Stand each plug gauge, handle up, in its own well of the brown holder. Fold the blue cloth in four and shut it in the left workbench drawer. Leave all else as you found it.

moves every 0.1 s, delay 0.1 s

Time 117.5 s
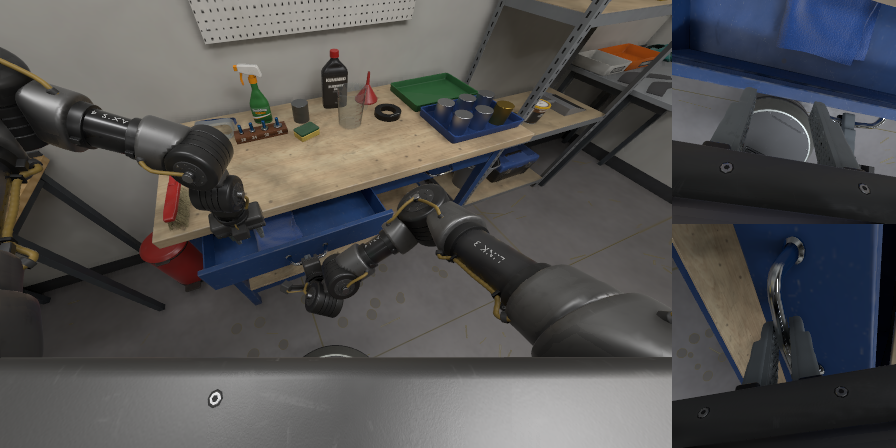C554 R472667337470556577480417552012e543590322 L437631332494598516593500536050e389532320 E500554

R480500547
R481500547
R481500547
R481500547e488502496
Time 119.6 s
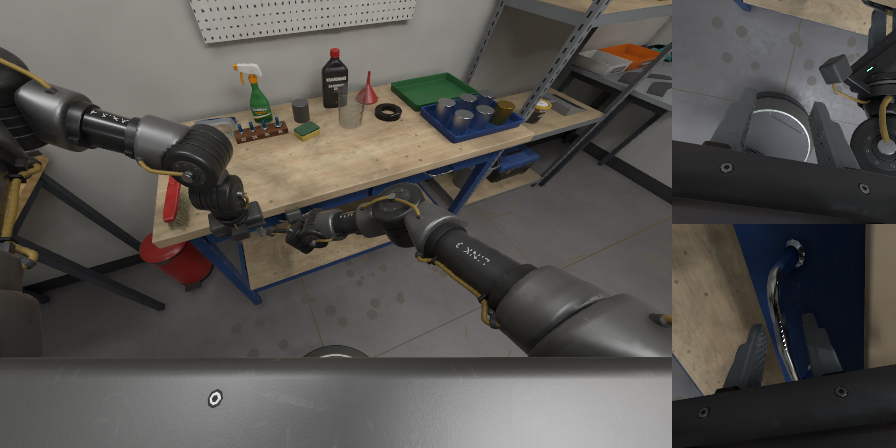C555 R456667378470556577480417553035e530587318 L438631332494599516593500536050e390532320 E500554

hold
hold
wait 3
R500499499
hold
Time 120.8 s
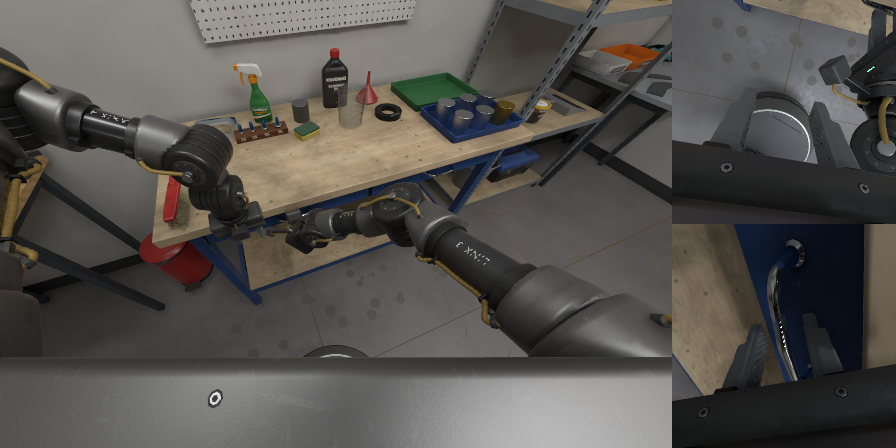C554 R456666377470556577479417552035e530587319 L438631332494599516593500536050e390532320 E500554

R512484469
R515485461
R516488458
R514492461
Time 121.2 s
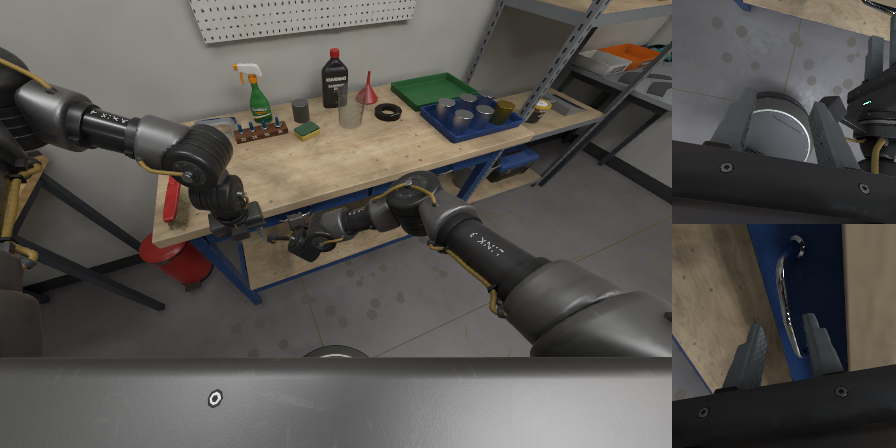C554 R460661366470556577479417552035e538583323 L438631332494599516593500536050e390532320 E500554

R511494470
R507497482
hold
hold
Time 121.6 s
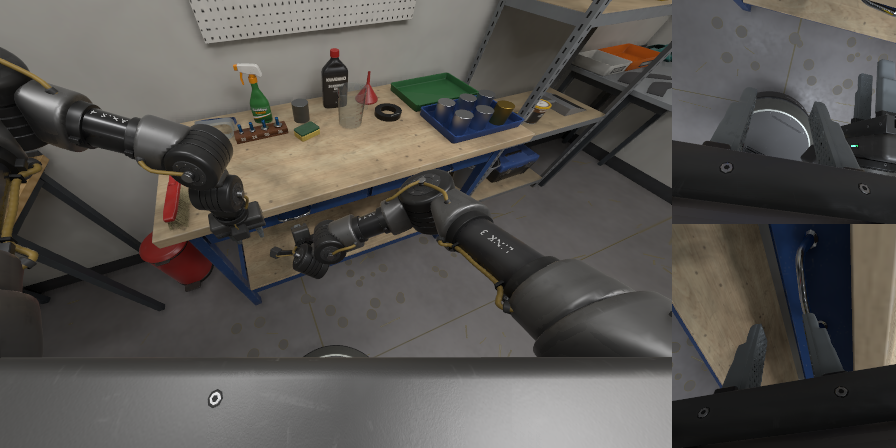C554 R465658354470556577479417552035e543584324 L438631332494599516593500536050e390532320 E500554

hold
hold
hold
hold
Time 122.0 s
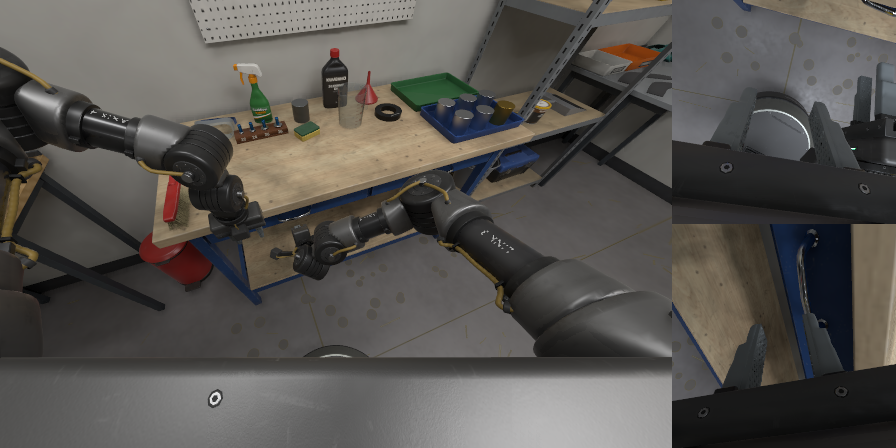C554 R465658354470556577479417552035e544584324 L438631332494599516593500536050e390532320 E500554

hold
hold
hold
hold
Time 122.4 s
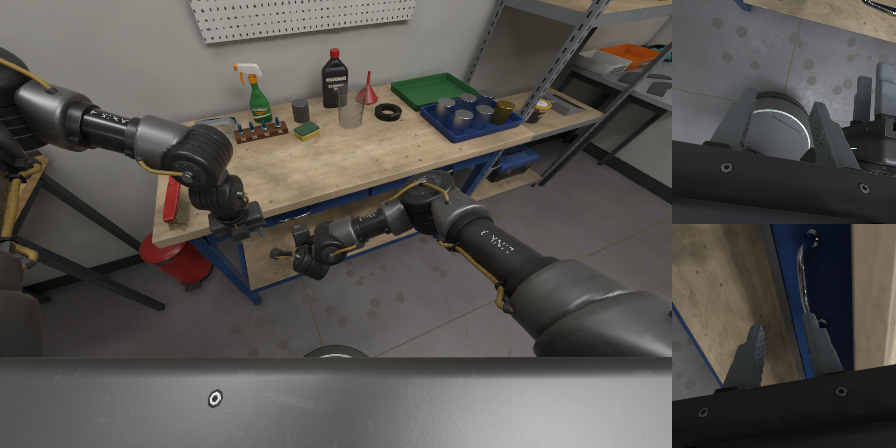C554 R465658354470556577479417552035e543584324 L438631332494599516593500536050e390532320 E500554

done
